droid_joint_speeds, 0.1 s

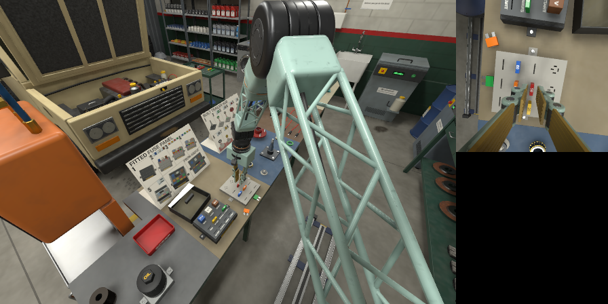R joints -46 55 95 0 30 46, 611 598 78, 0 0 -100, 0 100 0, 21. Torso joints 295. Camera 47 260 871, 60 44 -67, 59 -80 0

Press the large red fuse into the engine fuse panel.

[0.00, 0.01, 0.01, 0.00, -0.01, 0.00, 0.88, 0.000]
